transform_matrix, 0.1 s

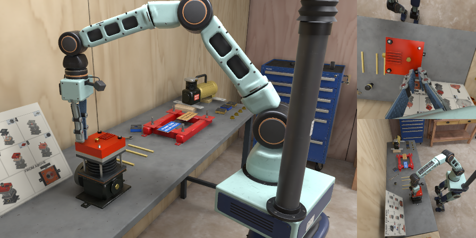R 526 292 225, 1 1 -100, -57 82 0, 12. Base. Camera -294 757 605, 62 -70 -34, -74 -67 2
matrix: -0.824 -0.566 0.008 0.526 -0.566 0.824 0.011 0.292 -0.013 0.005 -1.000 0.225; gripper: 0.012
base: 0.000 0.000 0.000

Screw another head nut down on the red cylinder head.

matrix: -0.993 -0.117 0.007 0.525 -0.117 0.993 0.007 0.292 -0.008 0.006 -1.000 0.225; gripper: 0.000
